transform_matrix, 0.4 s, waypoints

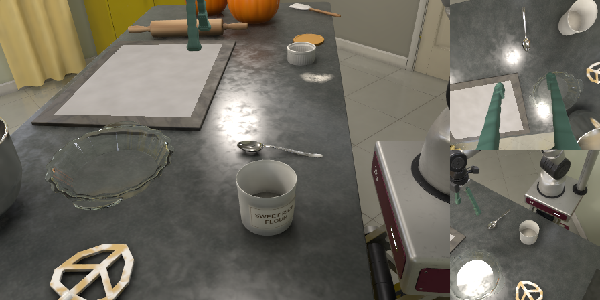R 508 -196 258, 0 0 -100, 0 100 0, 96. Camera 334 570 520, 15 -81 -57, -99 -13 -7
matrix: -1.000 0.000 -0.001 0.508 0.000 1.000 -0.001 -0.196 0.001 -0.001 -1.000 0.258; gripper: 0.096

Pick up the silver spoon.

matrix: -1.000 0.010 0.014 0.493 0.010 1.000 0.002 -0.193 -0.014 0.002 -1.000 0.252; gripper: 0.055
